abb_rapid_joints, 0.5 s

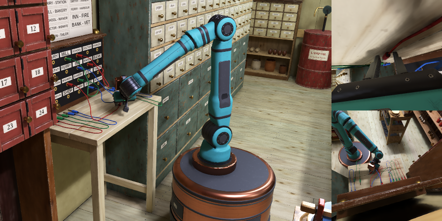R joints -45 -1 126 -57 67 117, 548 246 16, 57 -52 -64, 67 74 0, 33. Camera -354 1794 678, 35 -86 -36, -92 -39 4
MoveAbsJ [-45.0,-1.4,126.0,-56.6,66.7,116.7], vmax, fine, tool0;
g_MoveTo 32.7;

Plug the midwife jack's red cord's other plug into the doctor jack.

MoveAbsJ [-45.0,-1.3,126.0,-56.7,66.7,116.7], vmax, fine, tool0;
g_MoveTo 0.0;
